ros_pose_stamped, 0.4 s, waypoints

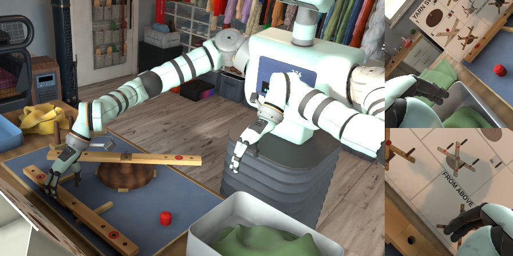R 691 -265 70, 0 -1 -100, 100 4 0, 52, tips 13 7 105, 18 71 106, 3 71 105. L 394 77 204, 0 -1 -100, -100 1 0, 81, tips 13 10 103, 18 -89 104, 3 -90 105. Base. Camera 1075 446 678, -69 -56 -46, -66 74 9
right_pose: {position: {x: 0.6908, y: -0.2651, z: 0.0700}, orientation: {x: 0.694, y: 0.720, z: -0.004, w: 0.002}}
right_gripper: {position: 0.0517}
right_thumb: {thumb_x: 0.0125, thumb_y: 0.0071, thumb_z: 0.1046}
right_index: {index_x: 0.0178, index_y: 0.0714, index_z: 0.1056}
right_middle: {middle_x: 0.0033, middle_y: 0.0714, middle_z: 0.1054}
left_pose: {position: {x: 0.3943, y: 0.0769, z: 0.2043}, orientation: {x: 0.704, y: -0.710, z: 0.001, w: 0.002}}
left_gripper: {position: 0.0806}
left_thumb: {thumb_x: 0.0128, thumb_y: 0.0103, thumb_z: 0.1033}
left_index: {index_x: 0.0178, index_y: -0.0890, index_z: 0.1043}
left_middle: {middle_x: 0.0035, middle_y: -0.0895, middle_z: 0.1053}
base: {forward: 0.0000, left: 0.0000, turn_left: 0.000}

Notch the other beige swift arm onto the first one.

right_pose: {position: {x: 0.6903, y: -0.2649, z: 0.0657}, orientation: {x: 0.694, y: 0.720, z: -0.003, w: 0.004}}
right_gripper: {position: 0.0512}
right_thumb: {thumb_x: 0.0127, thumb_y: 0.0077, thumb_z: 0.1046}
right_index: {index_x: 0.0178, index_y: 0.0710, index_z: 0.1055}
right_middle: {middle_x: 0.0034, middle_y: 0.0708, middle_z: 0.1054}
left_pose: {position: {x: 0.3941, y: 0.0767, z: 0.2044}, orientation: {x: 0.704, y: -0.710, z: 0.001, w: 0.002}}
